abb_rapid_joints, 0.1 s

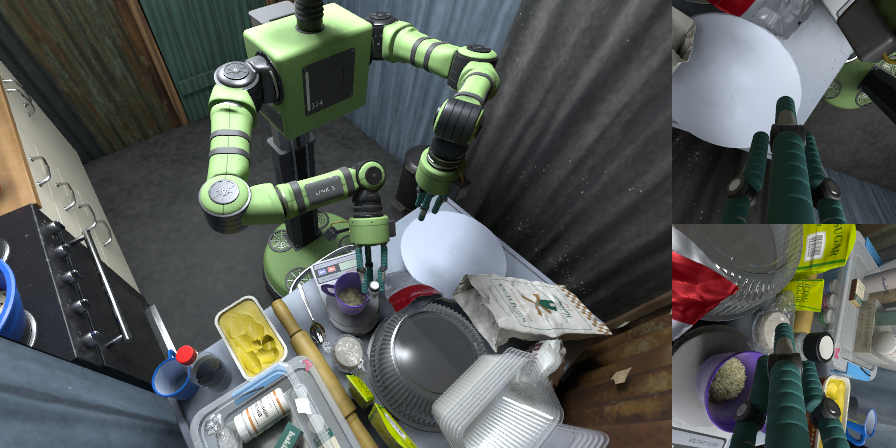R joints 81 39 -92 116 33 -103 16, 553 -206 1035, 65 -41 -64, 55 -34 77, 26. L joints 97 5 -81 69 -87 102 -151, 510 -24 1115, 0 0 -100, -59 -81 0, 30. Torso joints 788. Camera 741 -455 1679, -46 36 -81, 61 79 1
T_ROB_R: MoveAbsJ [80.7,38.6,-91.8,116.4,32.7,-103.1,15.9], vmax, fine, tool0;
T_ROB_R: g_MoveTo 25.8;
T_ROB_L: MoveAbsJ [97.1,4.9,-81.2,69.4,-86.7,101.5,-150.9], vmax, fine, tool0;
T_ROB_L: g_MoveTo 30.5;
Set_torso [788.1];

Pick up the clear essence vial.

T_ROB_R: MoveAbsJ [80.0,36.5,-93.5,123.7,29.9,-100.3,13.1], vmax, fine, tool0;
T_ROB_R: g_MoveTo 11.7;
T_ROB_L: MoveAbsJ [97.5,-1.2,-81.5,62.4,-87.2,101.1,-156.5], vmax, fine, tool0;
